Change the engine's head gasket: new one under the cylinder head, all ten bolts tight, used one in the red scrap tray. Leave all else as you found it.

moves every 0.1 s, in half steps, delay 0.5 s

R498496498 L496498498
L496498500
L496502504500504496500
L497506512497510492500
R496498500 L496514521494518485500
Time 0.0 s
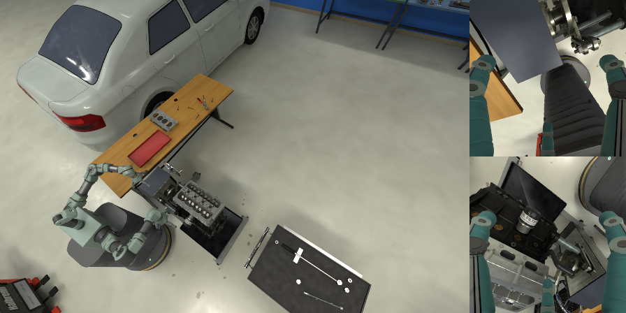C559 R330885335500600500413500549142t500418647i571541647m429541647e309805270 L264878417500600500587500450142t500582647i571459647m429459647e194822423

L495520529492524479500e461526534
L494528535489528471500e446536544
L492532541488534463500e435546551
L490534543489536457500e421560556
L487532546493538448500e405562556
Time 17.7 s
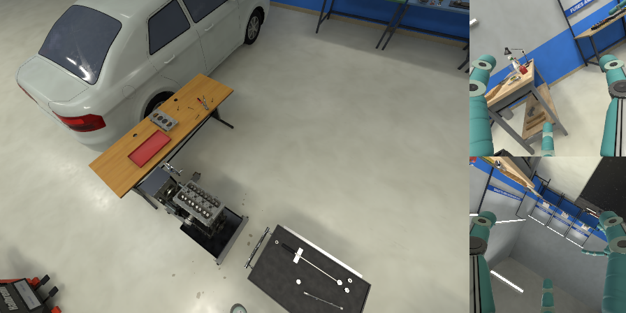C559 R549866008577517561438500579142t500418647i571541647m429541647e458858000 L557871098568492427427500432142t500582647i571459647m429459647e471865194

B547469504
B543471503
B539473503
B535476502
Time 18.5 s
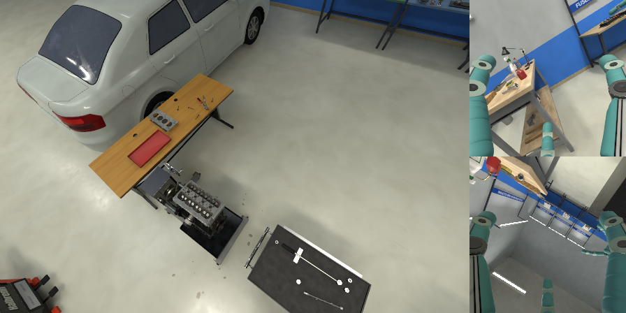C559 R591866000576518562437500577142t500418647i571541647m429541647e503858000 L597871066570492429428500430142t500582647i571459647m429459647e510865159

B514491501
B509493501
hold
B502497503
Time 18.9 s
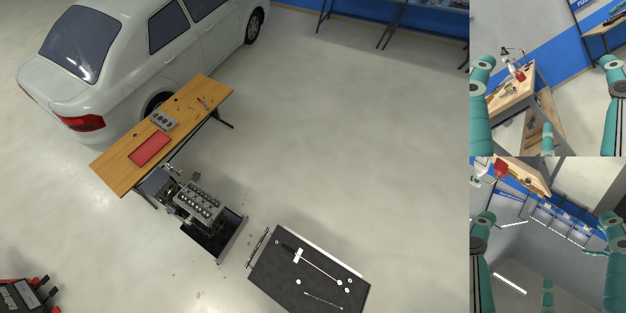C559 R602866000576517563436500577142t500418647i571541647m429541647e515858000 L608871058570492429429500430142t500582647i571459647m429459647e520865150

B504492509
B507484519
B510476530
B514469539
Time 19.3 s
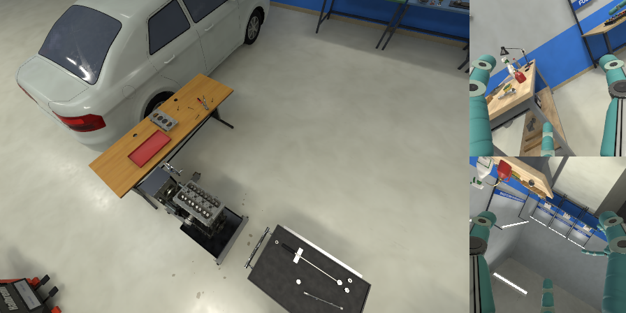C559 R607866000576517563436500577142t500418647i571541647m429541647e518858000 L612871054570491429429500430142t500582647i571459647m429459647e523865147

B518461548
B521454556
B524449564
B527444570
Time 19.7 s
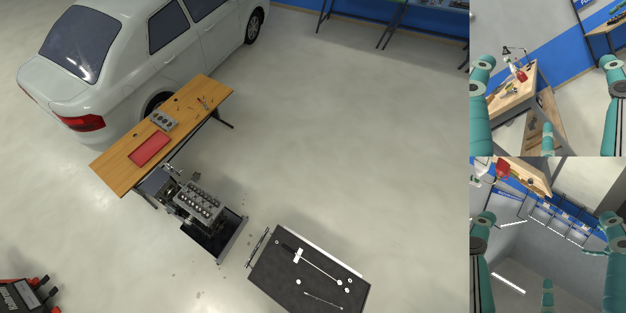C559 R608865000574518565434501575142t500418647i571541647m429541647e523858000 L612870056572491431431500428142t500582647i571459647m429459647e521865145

B529440576
B531436581
B533433584
B535431586
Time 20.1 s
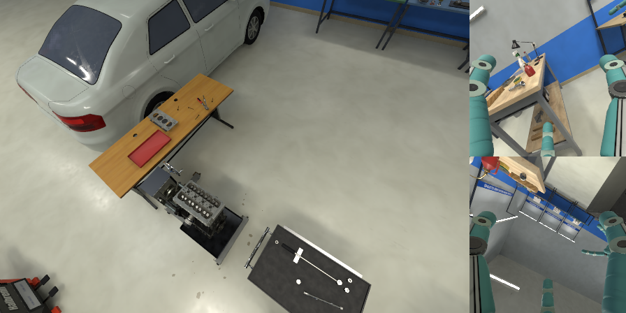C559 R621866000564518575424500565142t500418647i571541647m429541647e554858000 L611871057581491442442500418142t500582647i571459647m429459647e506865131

B535430588
B535430588
B534431587
B534433585
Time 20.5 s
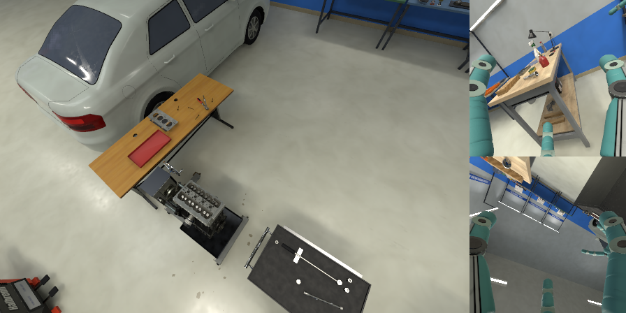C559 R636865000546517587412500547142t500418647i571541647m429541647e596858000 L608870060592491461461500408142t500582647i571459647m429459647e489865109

B532435582
B530438577
B527443571
B525448565
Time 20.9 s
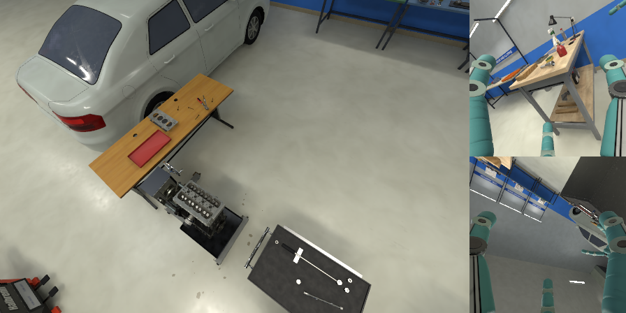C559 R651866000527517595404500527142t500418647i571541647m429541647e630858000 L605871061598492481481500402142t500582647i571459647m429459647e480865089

B522454558
B519460550
B515467541
B511474532
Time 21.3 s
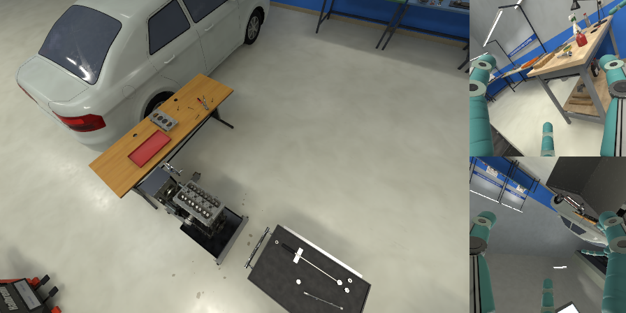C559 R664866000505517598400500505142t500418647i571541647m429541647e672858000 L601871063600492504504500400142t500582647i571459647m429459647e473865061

B508481523
B504489513
hold
hold
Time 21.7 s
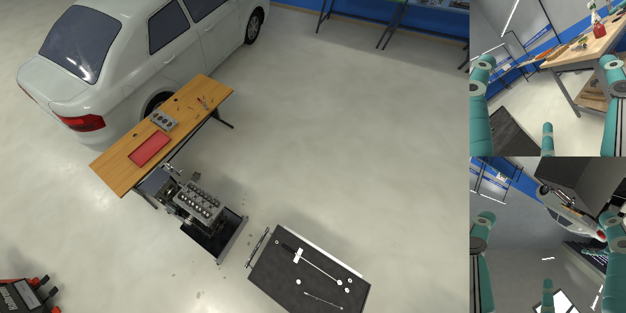C559 R671866011487517598401500487142t500418647i571541647m429541647e704858000 L599870064597492521522500402142t500582647i571459647m429459647e472865037

hold
hold
hold
hold
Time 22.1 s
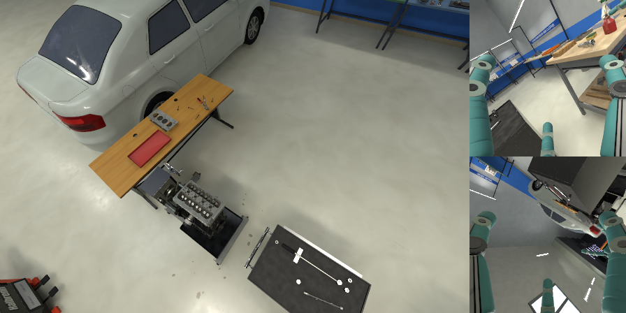C559 R673866015482517597402500481142t500418647i571541647m429541647e711858000 L598870064596492527527500404142t500582647i571459647m429459647e472865031

hold
hold
hold
R500494498 L500494498
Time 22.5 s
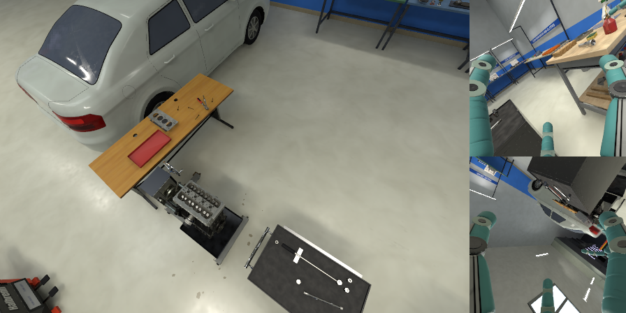C559 R672865015482517597402500481142t500418647i571541647m429541647e711858000 L597871064596491527527500404142t500582647i571459647m429459647e473865031

R500488498e500490504 L500486498e502492502
R500476498e500478504 L500474498e504478504
R500460498e500464504 L500460498e502466502
R498448498e500452504 L500448496e502454502
R498436498e500442504 L500436496e502446502
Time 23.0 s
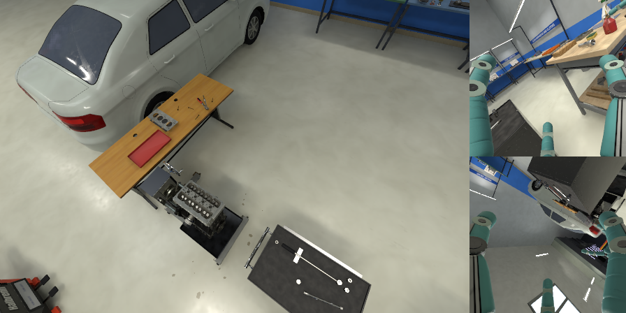C559 R673866015482517597402500481142t500418647i571541647m429541647e711858000 L597870064596491527527500404142t500582647i571459647m429459647e473865031

R498434498e500438504 L500434496e502440502
R500436496e500440502 L500434498e504440504
R500442498e500444502 L500440498e504444504
R500448498e500450502 L500446498e504450504
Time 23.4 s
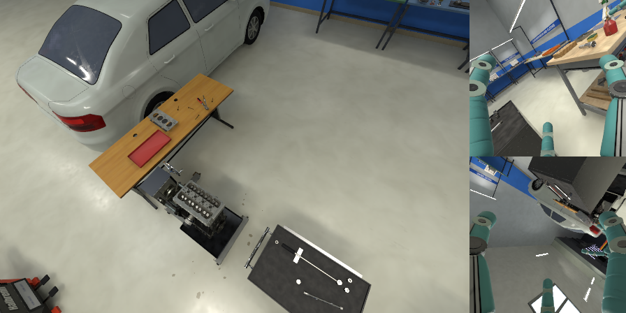C559 R673860015482517597402500481142t500418647i571541647m429541647e711852000 L597865064596491527527500404142t500582647i571459647m429459647e473860031

R500454498e500456504 L500456498e502458502
R500452498e500454502 L500452498e504456502
R500444498e500448502 L500444498e504450502
R498440496e500444504 L500440496e504444504
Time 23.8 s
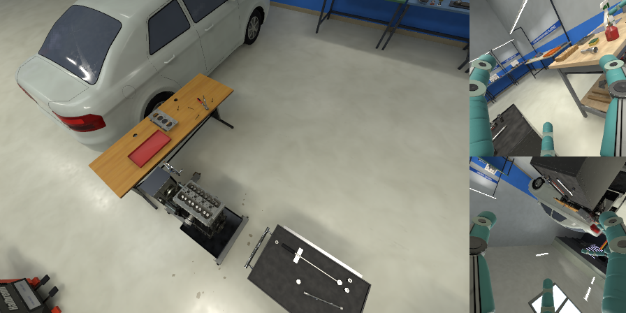C559 R673850015482517597402500481142t500418647i571541647m429541647e711844000 L597855064596491527527500404142t500582647i571459647m429459647e472852031

R498446496e500448504 L500444496e504448504
R498450496e500450504 L500448496e502452502
R500448498e500450504 L500448498e502452502
R500442498e500446504 L500444498e504448502
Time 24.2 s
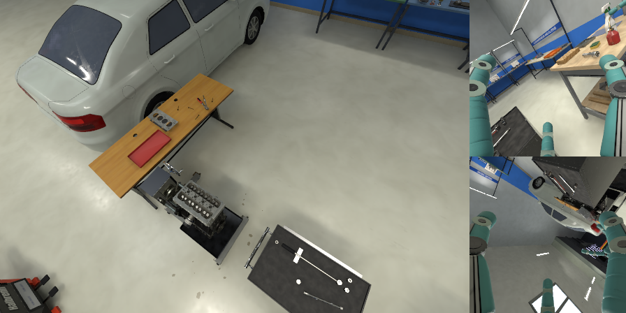C559 R673842015482518597402500481142t500418647i571541647m429541647e711836000 L597847064596491527527500404142t500582647i571459647m429459647e472843031

R500440498e500444504 L500442498e504444504
R500442498e500444504 L500442496e504444504
R498446498e500448504 L500444496e504448504
R498456498e500456504 L500454496e504456502
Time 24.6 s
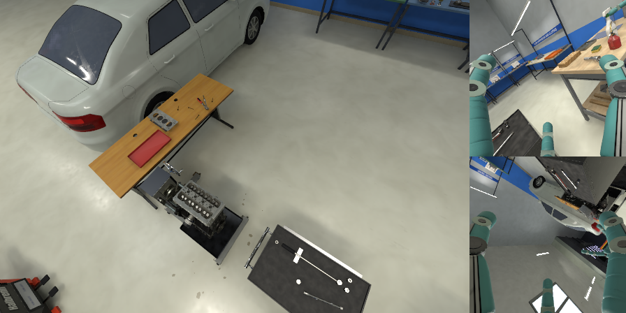C559 R673833015482518597402500481142t500418647i571541647m429541647e711827000 L597838064596491527527500404142t500582647i571459647m429459647e472834031

R498468496e500466504 L500466498e504464504
R500480496 Le504476504
R500492496 L500492498
hold
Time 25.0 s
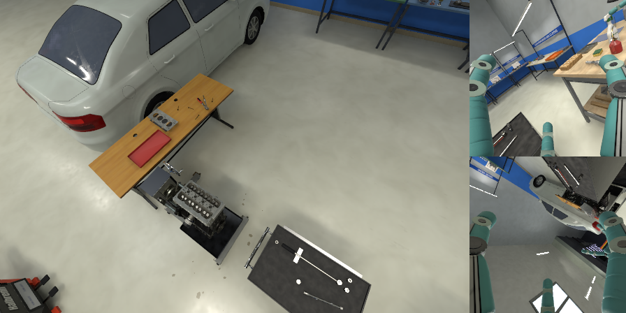C559 R673823015482517597402500481142t500418647i571541647m429541647e711817000 L597828064596491527527500404142t500582647i571459647m429459647e473824031

hold
hold
hold
hold
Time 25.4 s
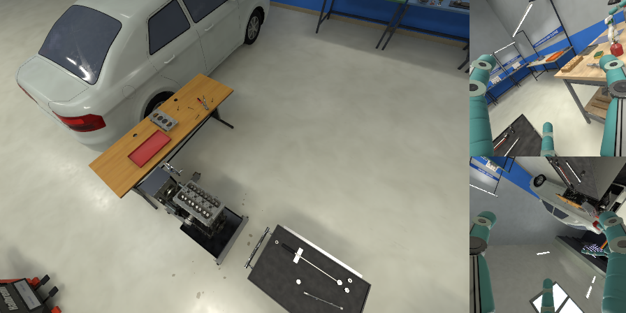C559 R673818015482517597402500481142t500418647i571541647m429541647e711810000 L597823064596491527527500404142t500582647i571459647m429459647e473817032

B503500500
B508500500
B516500500
B523500500
B529500499
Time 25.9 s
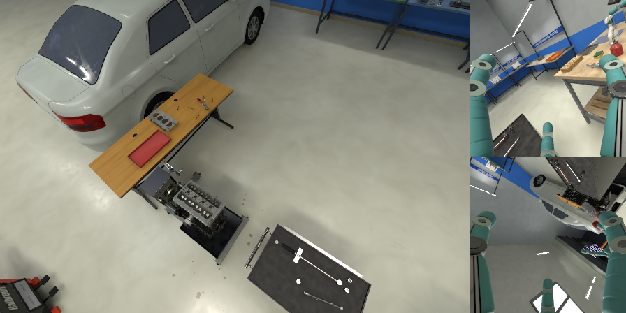C559 R673818015482517597402500481142t500418647i571541647m429541647e711810000 L597823064596491527527500404142t500582647i571459647m429459647e473817032

B535501499
B541501499
B547501500
R498496498 B551500499
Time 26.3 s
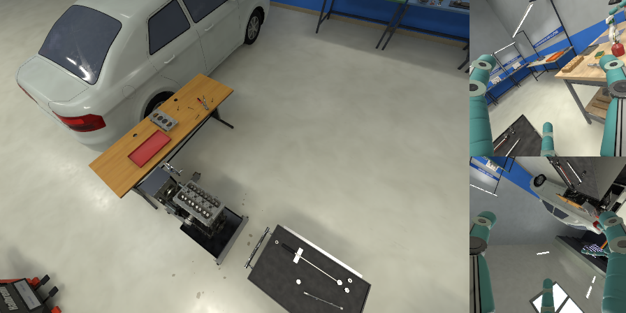C559 R675818019482517597402500481142t500418647i571541647m429541647e714810000 L600823067596491527527500404142t500582647i571459647m429459647e476817036

B554500499
B557500499
B559501499
B561501499
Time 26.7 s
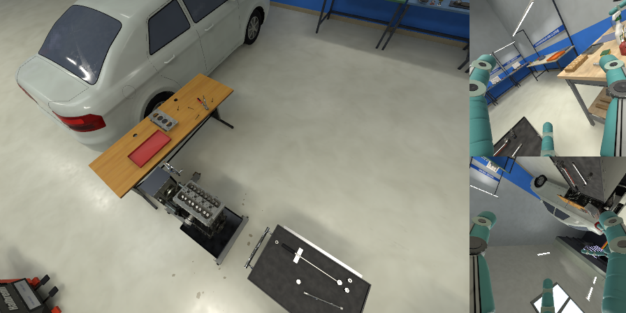C559 R683818030482517597402500482142t500418647i571541647m429541647e720810000 L608823079596491527527500404142t500582647i571459647m429459647e482817046

B561501499
B561500499
B559500499
B557500499
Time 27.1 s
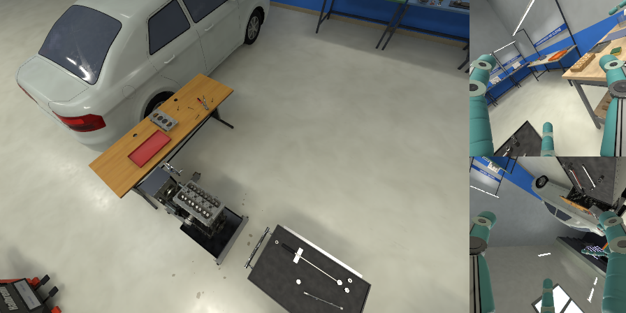C559 R696818048482517597402500482142t500418647i571541647m429541647e732810000 L620823097596491526527500404142t500582647i571459647m429459647e494817063

B554501499
B551501499
B547501499
B541500500
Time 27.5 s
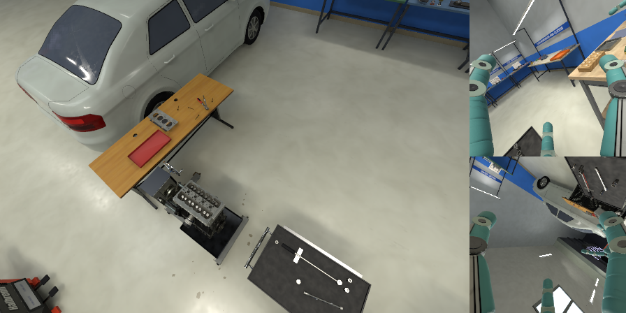C559 R710818068482518597402500482142t500418647i571541647m429541647e745810000 L634823117596491526526500404142t500582647i571459647m429459647e508817083

B535500500
B529500500
B523500499
B516500499
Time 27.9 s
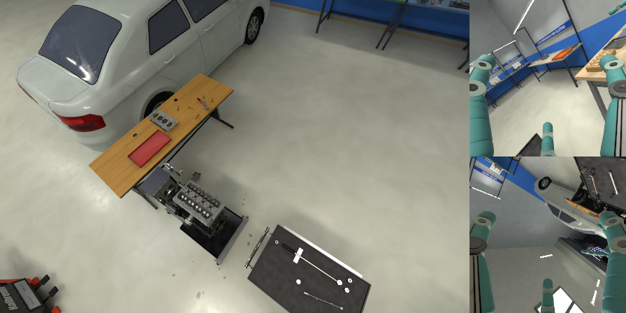C559 R722818085483517597402500482142t500418647i571541647m429541647e757810000 L647823134596491526526500403142t500582647i571459647m429459647e520817101

B509500500
hold
B502500500
B504500500
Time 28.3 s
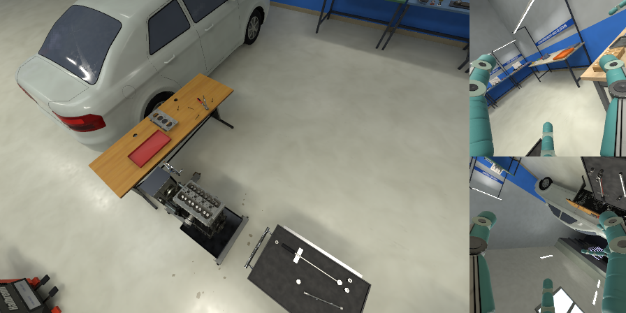C559 R730818096483518597402500482142t500418647i571541647m429541647e766810000 L654823146596491526526500403142t500582647i571459647m429459647e529817113

B508500500
B511500500
B514500500
B516500500
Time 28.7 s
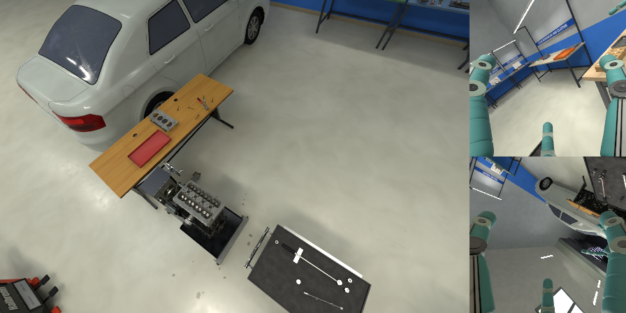C559 R732818099483517597402500482142t500418647i571541647m429541647e768810000 L656823148596491526526500403142t500582647i571459647m429459647e531817117

B519500501
B521500500
B524500500
B526500500
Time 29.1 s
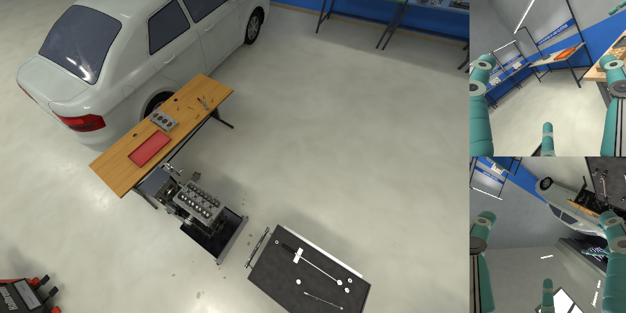C559 R733818101483517597402500483142t500418647i571541647m429541647e770810000 L658823151596491526526500403142t500582647i571459647m429459647e533817120

B529500501
B532500501
B534500501
B537500501
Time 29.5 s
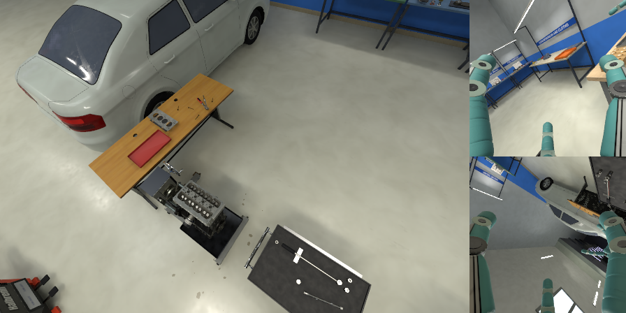C559 R738818108483517597402500483142t500418647i571541647m429541647e775810000 L663823158596491526526500403142t500582647i571459647m429459647e539817127

B539500500
B541500500
B542500500
B545500501
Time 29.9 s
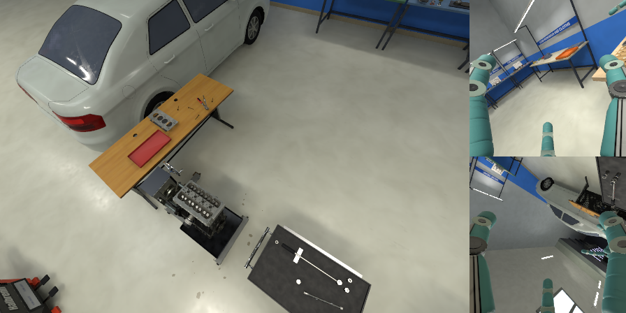C559 R745818119483517597402500482142t500418647i571541647m429541647e782810000 L670823168596491526526500403142t500582647i571459647m429459647e545817137

B547500501
B549501501
B551501501
B553500501
